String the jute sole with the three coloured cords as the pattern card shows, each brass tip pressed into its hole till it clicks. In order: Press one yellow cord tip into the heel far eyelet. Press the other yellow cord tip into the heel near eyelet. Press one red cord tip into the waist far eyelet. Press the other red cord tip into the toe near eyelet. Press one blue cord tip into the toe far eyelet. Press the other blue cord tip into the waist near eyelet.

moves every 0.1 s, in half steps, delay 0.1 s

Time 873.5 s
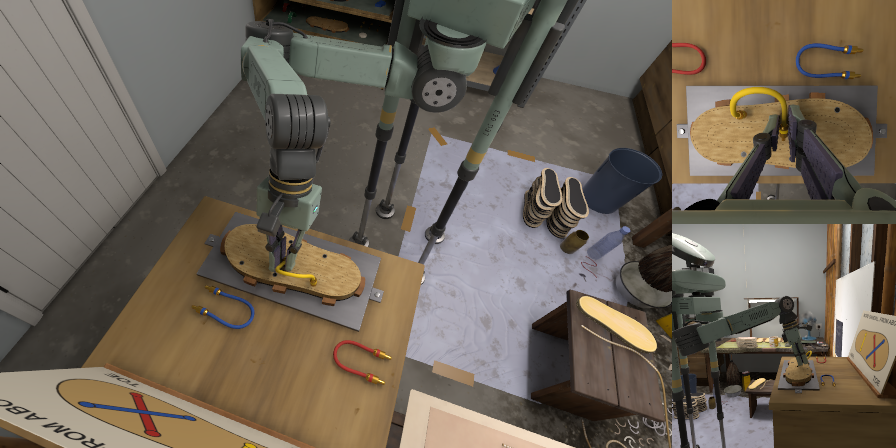C556 R487634322490595469405501531011e472601425

R519470505483484499500
R526478506474478500500
R532484505464472499500
R536488506460468501500
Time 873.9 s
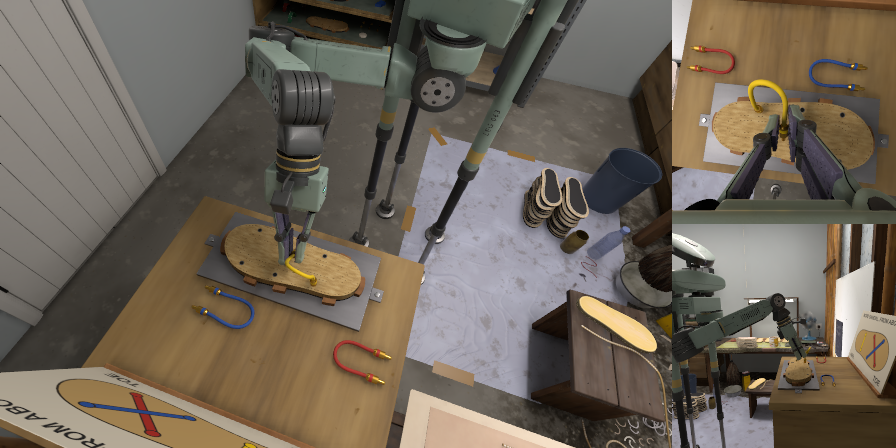C556 R492628323496587451401505516011e473610434

R538492507459470503500
R538496507461472504500
R533502506468478505500
R532506505472482506500
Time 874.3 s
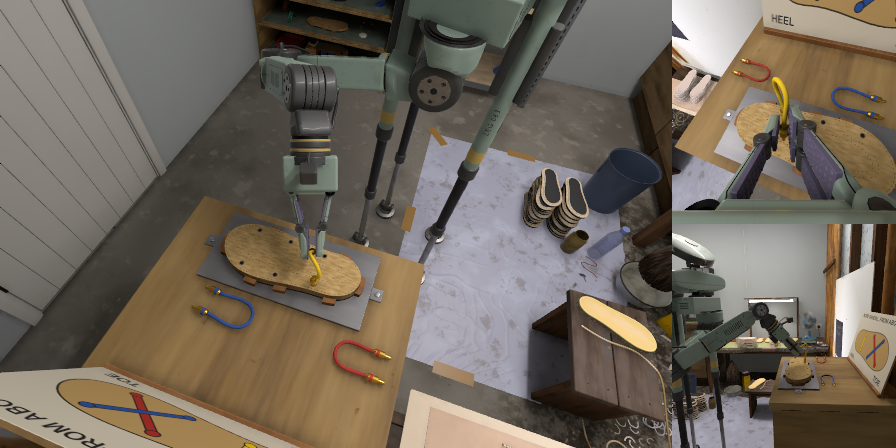C556 R500627325506570429400503494011e477628446

R526514503482488503500
R517520504492494501500
R509516502496498499500
hold
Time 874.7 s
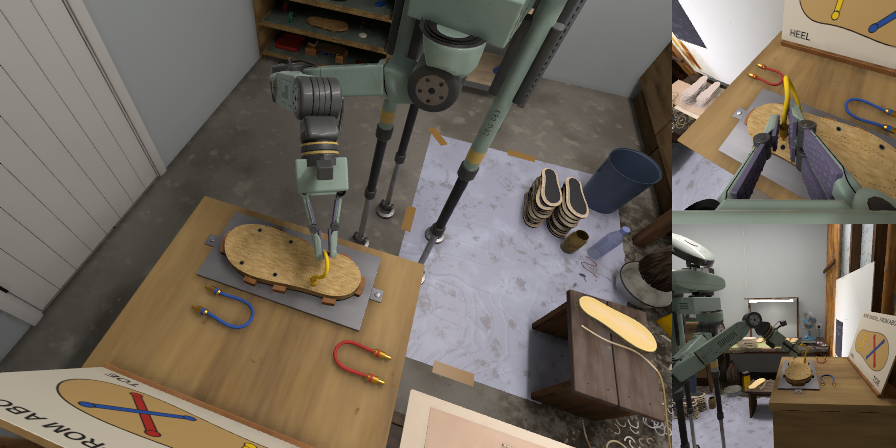C556 R504631325509563423401500488011e481637449

R500502500500500500500
hold
R499500502
R498506506
R497514510
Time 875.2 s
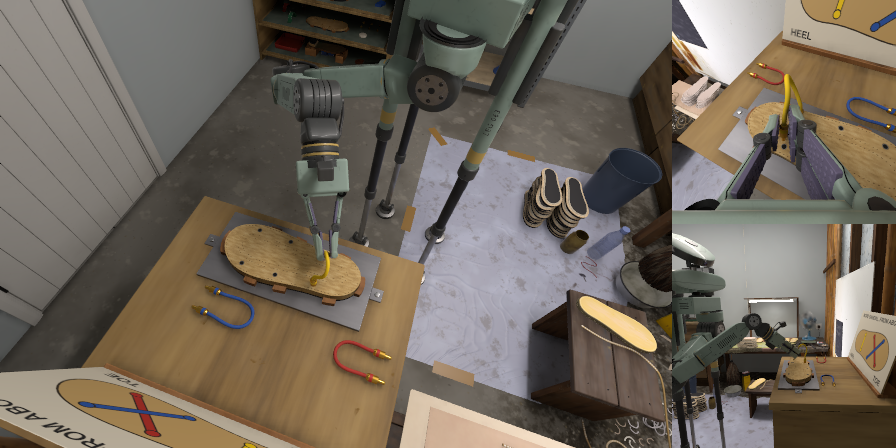C556 R504632326509563423401500488011e481638450

R498516509
R499512504
R500510503
R499510502
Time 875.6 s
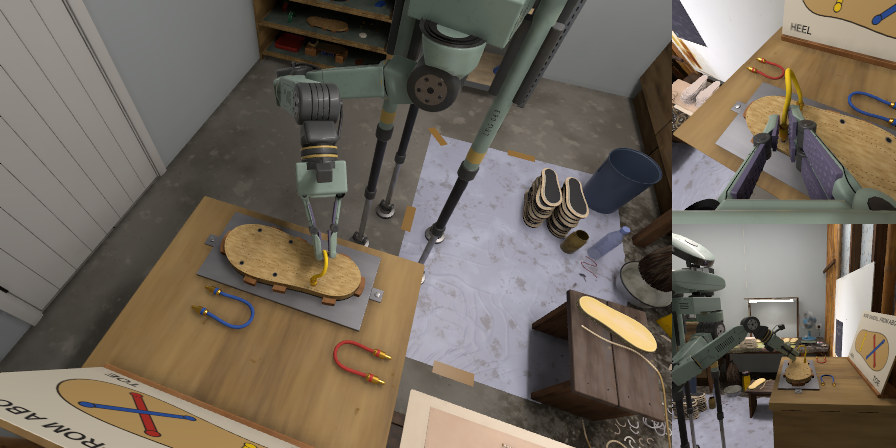C556 R504634327509562422401500488011e483640452

hold
R502508501504500501500
R500508503507500501500
R501506506512500502500
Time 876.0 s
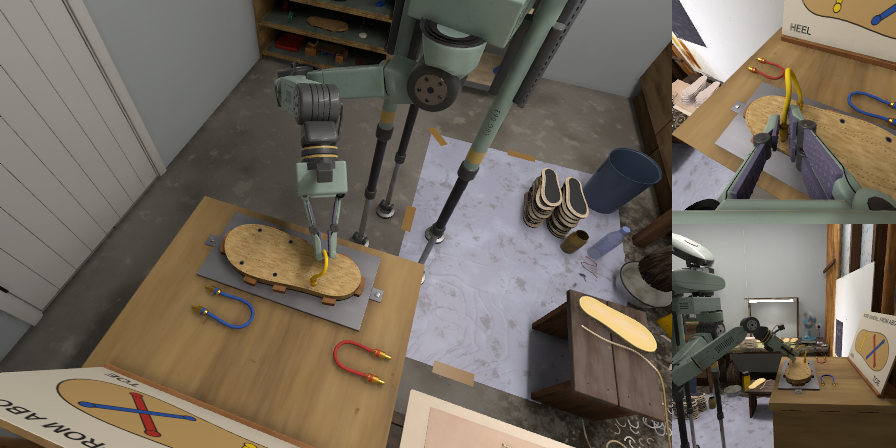C556 R504634327509563423401500488011e483640452

R500506510519500502500
R500506510527500501500
R499504507532500502500
R501504506533500504500
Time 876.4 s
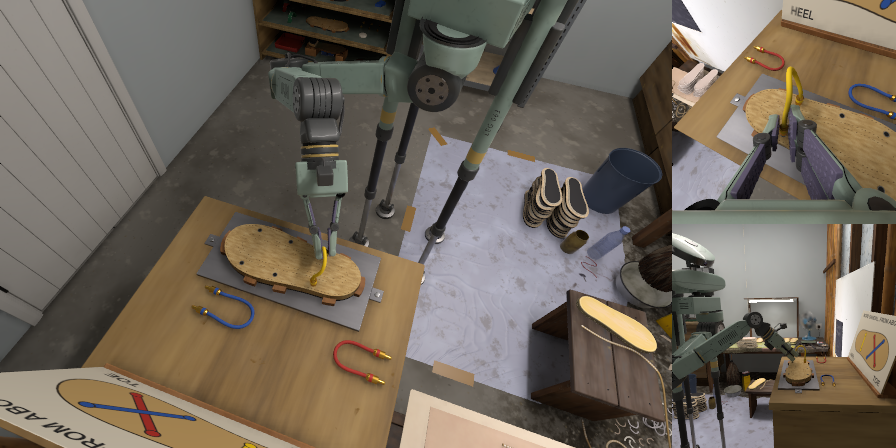C556 R503634328508576435401500488011e478629447

R500504503532500505500
R500506500529500503500
R500508500519500502500
R500512500
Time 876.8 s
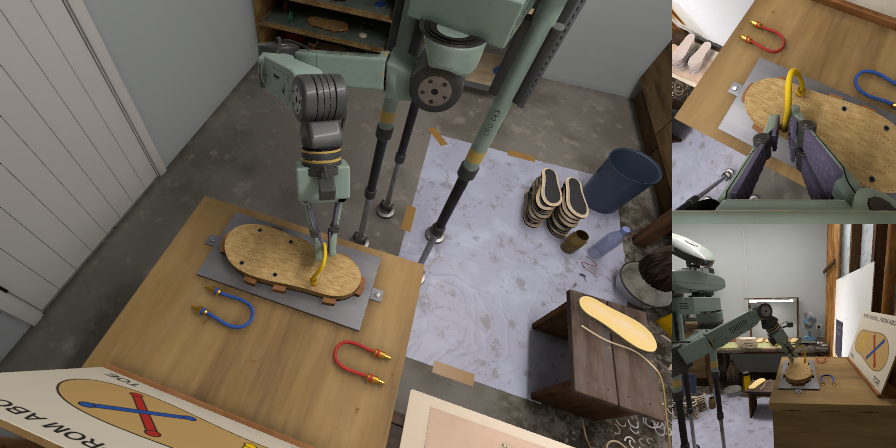C556 R504634328506585448401500488011e474617440

R500516500
R500520500
R500522500
R501524498
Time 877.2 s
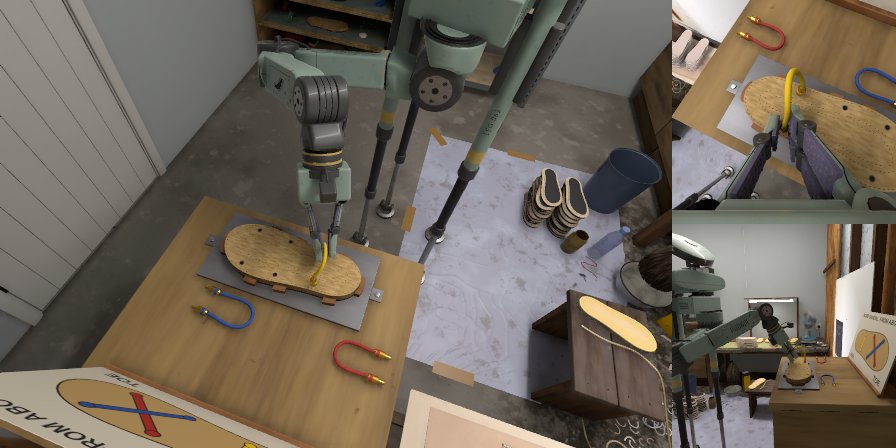C556 R504635328506585448401500488011e474618440

R500522497
R500518500
hold
hold
R500506500
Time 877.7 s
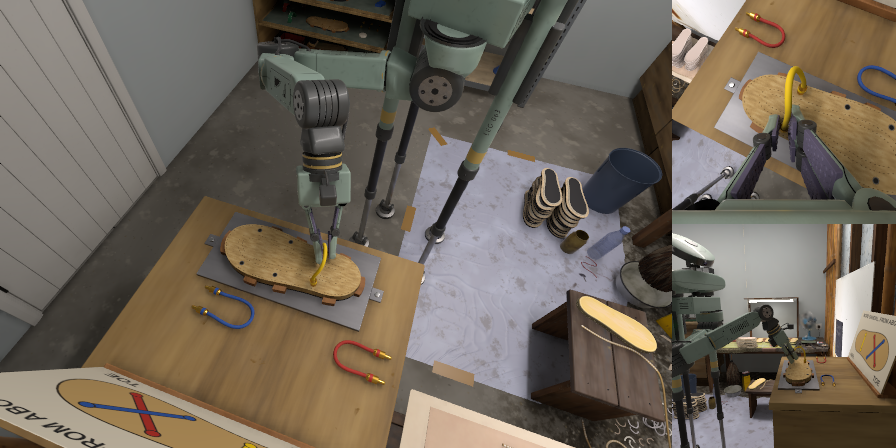C556 R504637328506585448401500488011e474619440

R500500500503500500513
hold
R500500500
hold
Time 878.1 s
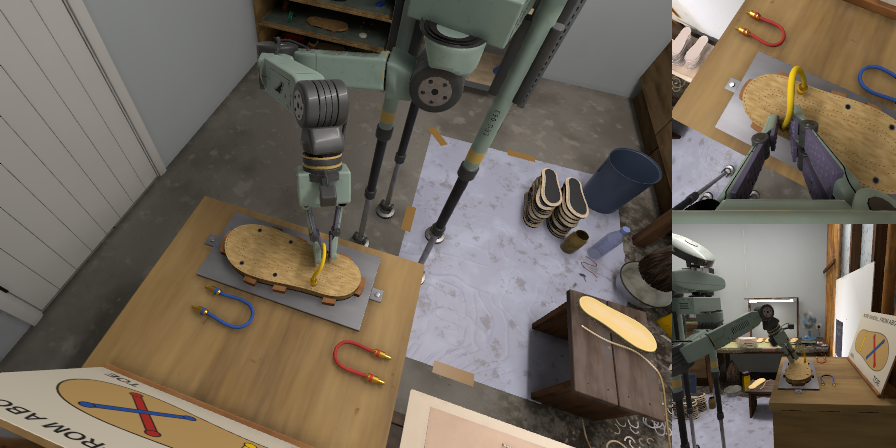C556 R504636328506586449401500488021e474618440

hold
hold
R500498500
R499480504
R501460508
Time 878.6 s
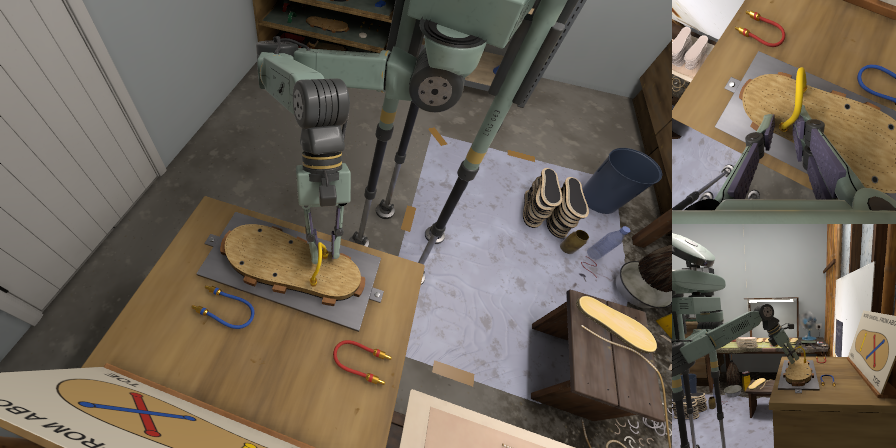C556 R504635329506586449401500488024e474617439

R503440503497500503500
R507430488497506503500
R515426466497524495500
R520430447495546483500
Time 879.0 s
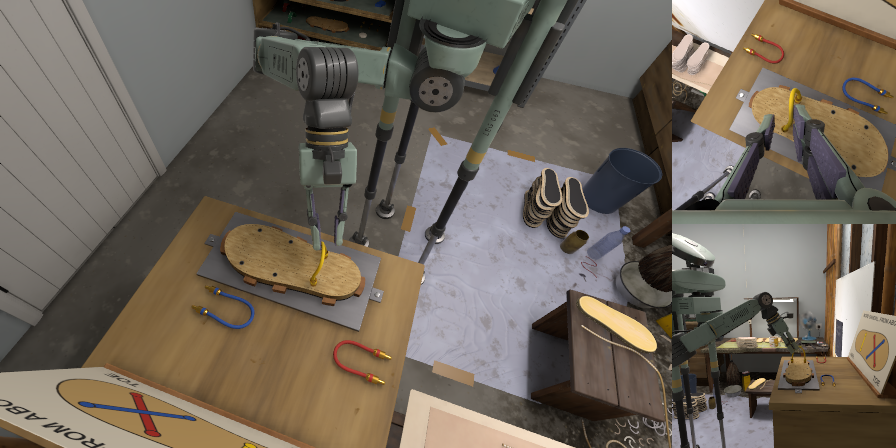C556 R506618324501585447400502501024e473606434

R523448436497558475500e498438426
R526468431498562470500
R526486431501564467500
R526492436504564467500
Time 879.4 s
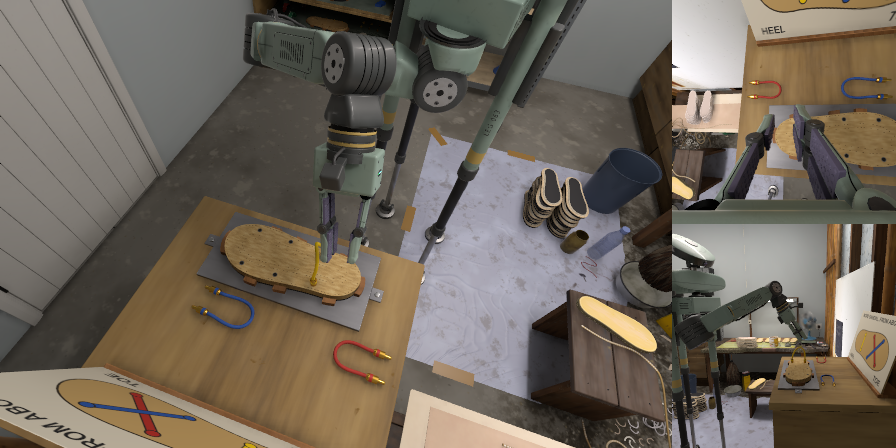C556 R511612310495585448415523546024e473593418

R524496439506564467500
R522500441508562465500
R523504444509562466500
R524506442514564467500
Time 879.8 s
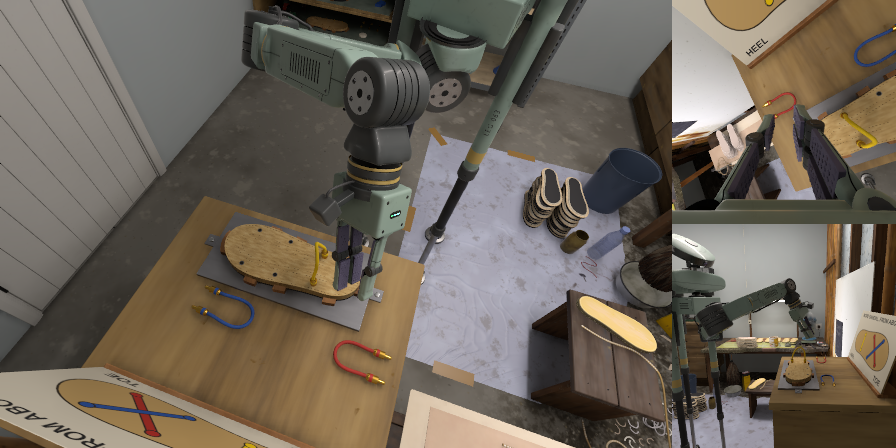C556 R516612298495590456447535577024e477585401

R524510442517564470500
R523516444520564470500e535488415
R522526448521560474500e536498418
R522538448524560473500
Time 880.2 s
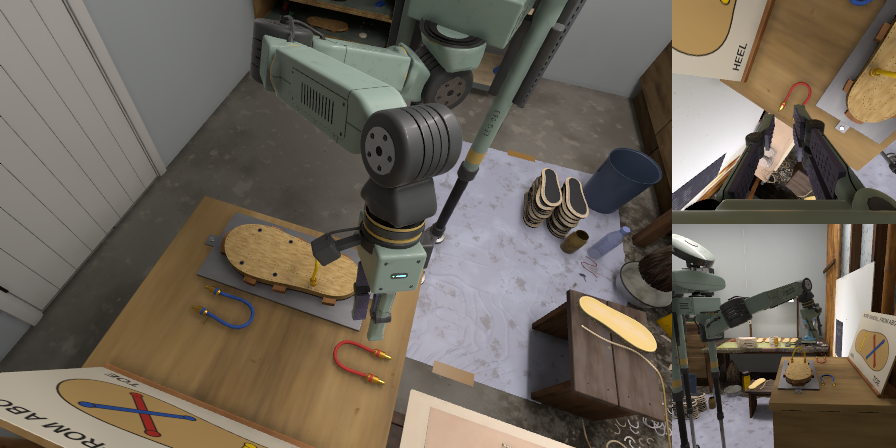C556 R521616286499596472497528596024e485582383

R520548457526556477500
R515554466527548483500
R511558473523534488500
R508558481520522491500
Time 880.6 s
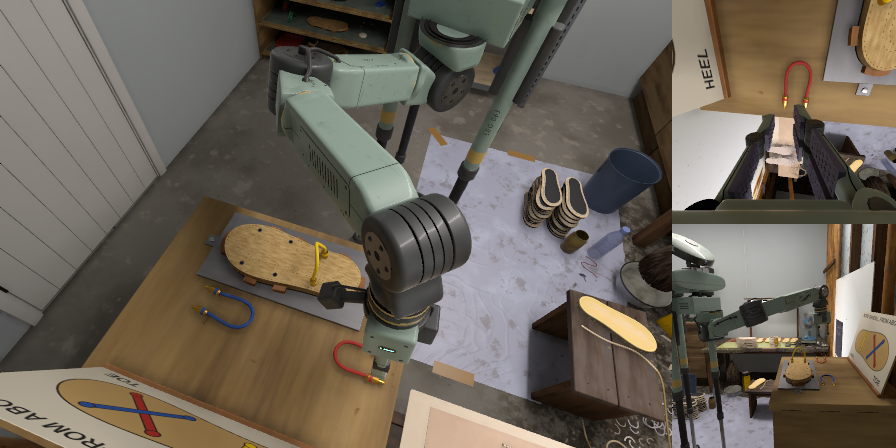C556 R524627278506599491534507594024e493585368

R504550488512510494500
R503538493
R503520497500500500500
hold
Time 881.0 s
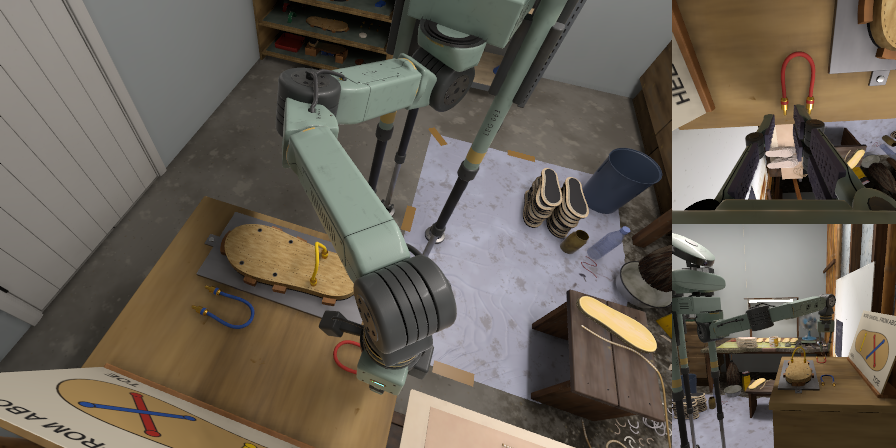C556 R525635276508600497538500592024e495589364

R500500500
hold
R497502500
R489510504500496500500
R481522508500494500500
